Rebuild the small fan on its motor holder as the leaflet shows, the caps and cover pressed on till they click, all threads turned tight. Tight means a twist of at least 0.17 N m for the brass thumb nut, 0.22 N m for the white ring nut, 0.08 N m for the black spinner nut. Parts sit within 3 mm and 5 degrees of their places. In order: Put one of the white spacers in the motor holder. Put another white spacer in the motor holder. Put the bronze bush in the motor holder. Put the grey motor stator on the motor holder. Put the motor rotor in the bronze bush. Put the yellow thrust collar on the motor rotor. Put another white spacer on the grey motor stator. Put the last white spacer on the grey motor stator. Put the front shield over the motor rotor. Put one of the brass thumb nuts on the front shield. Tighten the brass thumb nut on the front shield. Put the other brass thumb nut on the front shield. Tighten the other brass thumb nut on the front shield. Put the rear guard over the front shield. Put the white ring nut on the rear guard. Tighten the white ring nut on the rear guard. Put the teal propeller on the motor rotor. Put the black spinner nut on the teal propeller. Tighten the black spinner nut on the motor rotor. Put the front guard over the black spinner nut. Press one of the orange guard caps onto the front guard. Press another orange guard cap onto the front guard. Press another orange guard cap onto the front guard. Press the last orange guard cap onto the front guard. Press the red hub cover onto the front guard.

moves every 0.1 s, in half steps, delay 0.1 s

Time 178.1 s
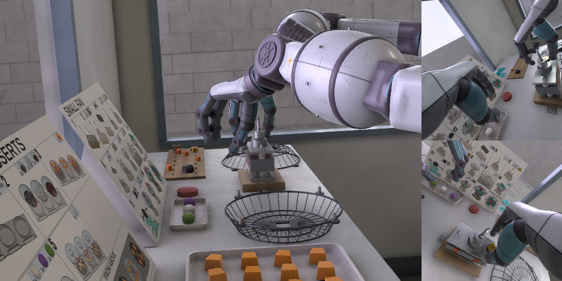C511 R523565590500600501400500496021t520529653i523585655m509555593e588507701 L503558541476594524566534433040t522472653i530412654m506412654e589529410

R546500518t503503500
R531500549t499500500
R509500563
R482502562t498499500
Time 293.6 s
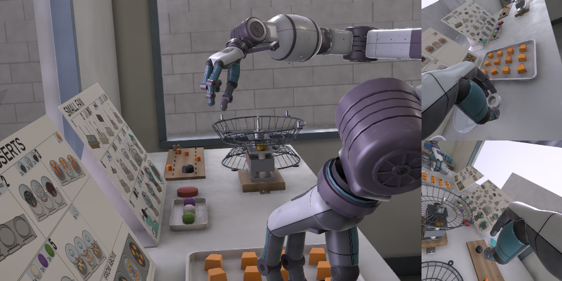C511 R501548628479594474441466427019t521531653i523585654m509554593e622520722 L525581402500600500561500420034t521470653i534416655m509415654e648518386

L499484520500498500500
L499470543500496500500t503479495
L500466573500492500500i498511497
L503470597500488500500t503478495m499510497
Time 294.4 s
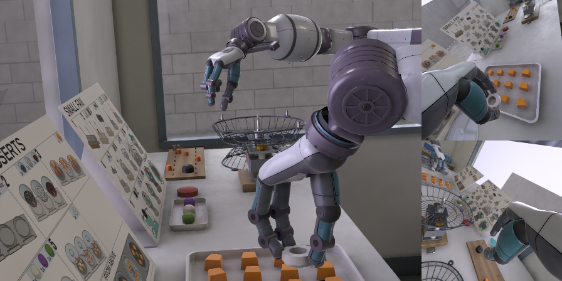C511 R501548628479594474441466427019t521531653i523585654m509554593e622520722 L525571433501600500570499428034t522470653i533416655m508416654e649517386

L501476613502488502500
L501478613500488500500
L502476615500488500500
L500476616502488500500
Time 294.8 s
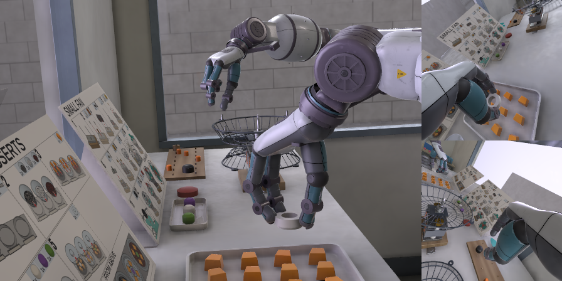C511 R501548628479594474441466427019t521531653i523585654m509554593e622520722 L525566455501600499576499434034t522470653i533416655m508416654e643519386

L501476613502488502500e445508512
L501476613502488502500e440504514
L501474613500488502500
L502476615500488500500
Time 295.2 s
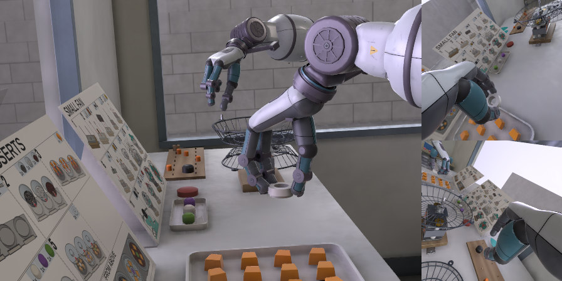C511 R501548628479594474441466427019t521531653i523585654m509554593e622520722 L525561478500600500581500441034t522470653i533416655m508416654e632521389

L502478615500488500500
L499476614500488500500
L501476613500488500500t501478494i499512497m500509497e404504541
L501476613500488500500e399502548
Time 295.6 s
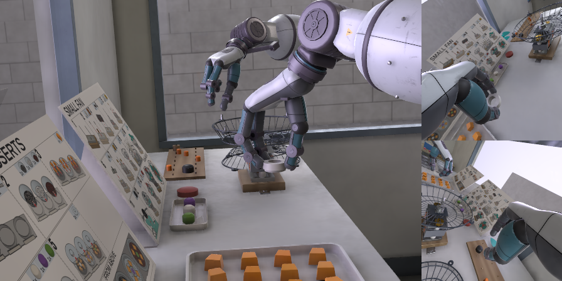C511 R501548628479594474441466427019t521531653i523585654m509554593e622520722 L525557498500600500585500448034t522470653i533416655m508416654e618523394

L502476615500488500500e394502557
L502478615500488500500e392504565
L502476615500488502500e395494571
L501478613500488500500e396490579
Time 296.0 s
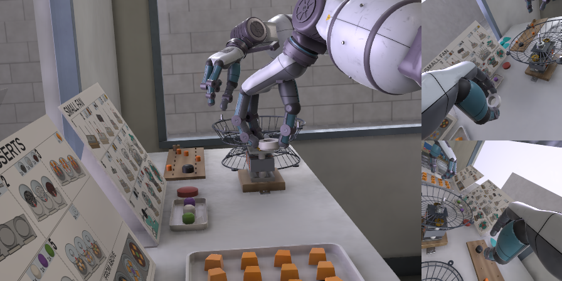C511 R501548628479594474441466427019t521531653i523585654m509554593e622520722 L525553521500600500589500455034t521470653i534416655m509415654e597523404

L501476613500488500500e396486591
L501474613500488500500e401486594
L502476615500488502500e404484604
L502476615500488502500e410482611
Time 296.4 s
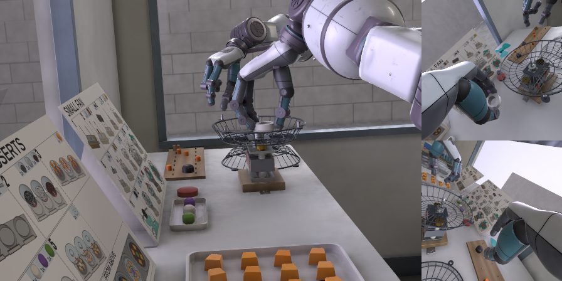C511 R501548628479594474441466427019t521531653i523585654m509554593e622520722 L525547547500600500593500464034t521470653i534416655m509415654e572520426

L502476615500488500500e417474616
L501476613500488500500
L501476613500486500500
L501482609500488502500
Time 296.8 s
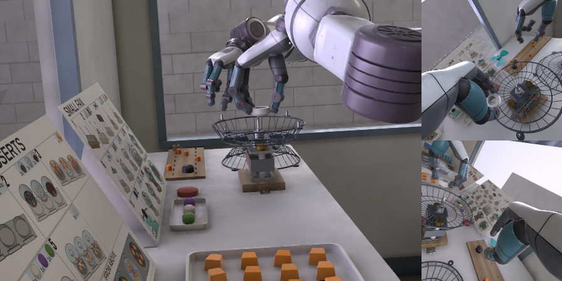C511 R501548628479594474441466427019t521531653i523585654m509554593e622520722 L525543567500600500596500472034t521470653i534416655m509415654e559517444

L502500591500490502500e458484599
L501526563e475500567
L501546530500496500500e489516530
L501556508
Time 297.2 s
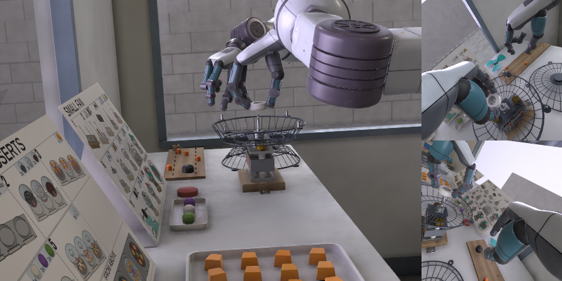C511 R501548628479594474441466427019t521531653i523585654m509554593e622520722 L525545583500600500597500478034t521470653i534416655m509415654e550514463

L500556498t503479495
L500552498
L500532500
hold
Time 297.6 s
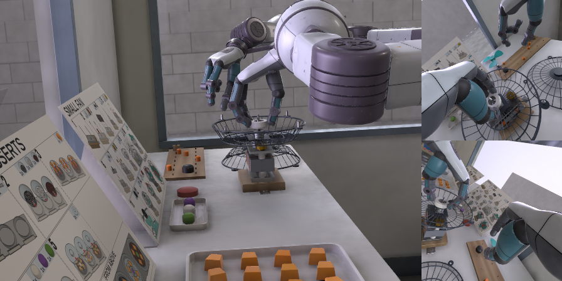C511 R501548628479594474441466427019t521531653i523585654m509554593e622520722 L525556584500600500598500478034t521470653i534416655m509416654e550521463

hold
hold
L498500498500506500500
L496502499500512500500
L496502499500514500500
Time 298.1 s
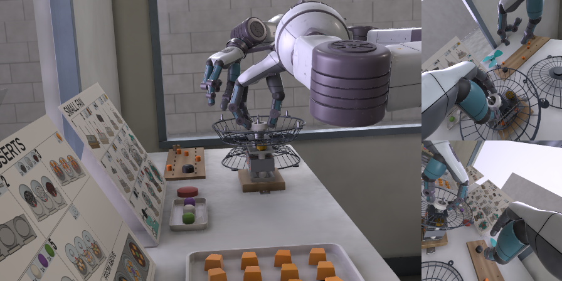C511 R501548628479594474441466427019t521531653i523585654m509554593e622520722 L525556583500600500597500476034t521470653i534416655m509416654e550522462

L498502500500514500500
L500502500500514500500
L500504500500514500500e506498485
L500502498500514500500
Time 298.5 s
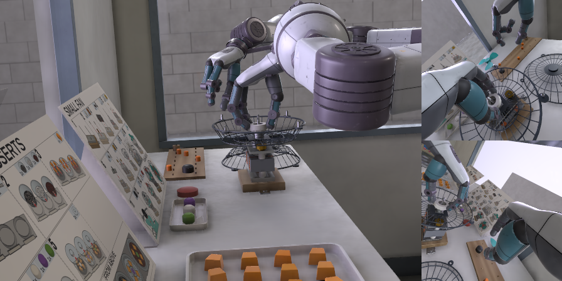C511 R501548628479594473441466427019t521531653i523585654m509554593e622520722 L525556584500600500594500466034t521470653i534416655m509416654e551522460

L500500498502514500500
L500502500502514500500
L500502500500514500500
L500502500500514500500
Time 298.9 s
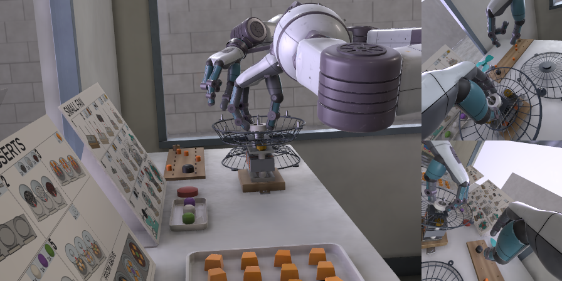C511 R501548628479594474441466427019t521531653i523585654m509554593e622520722 L525557583500600500590500457034t521470653i534416655m509416654e552523457

L500502500500514500500
hold
hold
L500500500
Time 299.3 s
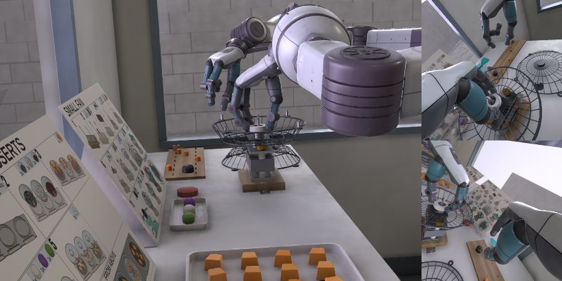C511 R501548628479594474441466427019t521531653i523585654m509554593e622520722 L525557583500600500587500450034t521470653i534416655m509416654e553524456

hold
hold
L500508500
L500514500
L500512500
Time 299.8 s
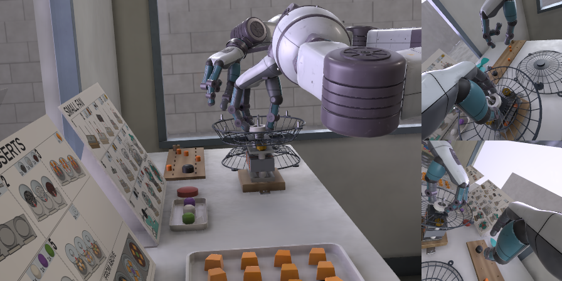C511 R501547628479594474441466427019t521531653i523585654m509554593e622520722 L525558583500600500587500451034t521470653i534416655m509416654e553524456

hold
hold
L500500500500520500500
L498500500500538500500e510504478
